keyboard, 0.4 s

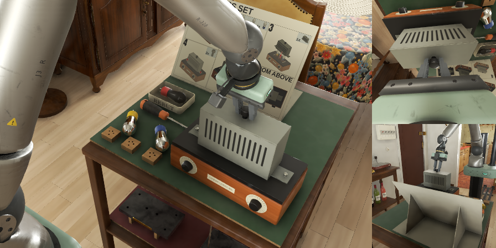R 157 560 676, 20 94 27, -81 0 59, 25. Camera 794, 2 67 75, 100 -3 0

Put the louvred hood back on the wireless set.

> f1 z27
